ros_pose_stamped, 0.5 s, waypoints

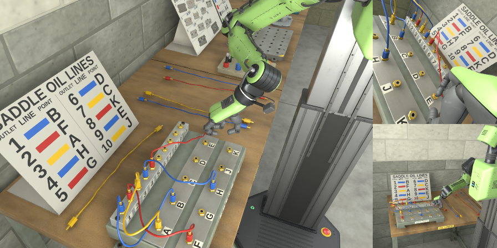R 220 -343 114, -12 5 -99, 41 -91 -10, 15, tips 17 26 106, 17 68 108, 7 44 74, -10 40 66. Base. Camera 860 -228 706, -71 -26 -65, -36 93 3
pose: {position: {x: 0.2200, y: -0.3431, z: 0.1140}, orientation: {x: -0.975, y: -0.213, z: 0.053, w: 0.039}}
gripper: {position: 0.0151}
thumb: {thumb_x: 0.0173, thumb_y: 0.0259, thumb_z: 0.1064}
index: {index_x: 0.0172, index_y: 0.0680, index_z: 0.1075}
middle: {middle_x: 0.0065, middle_y: 0.0439, middle_z: 0.0739}
ring: {ring_x: -0.0100, ring_y: 0.0403, ring_z: 0.0661}
base: {forward: 0.0000, left: 0.0000, turn_left: 0.000}

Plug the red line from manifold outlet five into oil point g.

pose: {position: {x: 0.0857, y: -0.4285, z: 0.0366}, orientation: {x: -0.962, y: -0.040, z: 0.268, w: 0.001}}
gripper: {position: 0.0157}
thumb: {thumb_x: 0.0180, thumb_y: 0.0259, thumb_z: 0.1072}
index: {index_x: 0.0171, index_y: 0.0680, index_z: 0.1075}
middle: {middle_x: 0.0065, middle_y: 0.0439, middle_z: 0.0740}
ring: {ring_x: -0.0100, ring_y: 0.0403, ring_z: 0.0657}
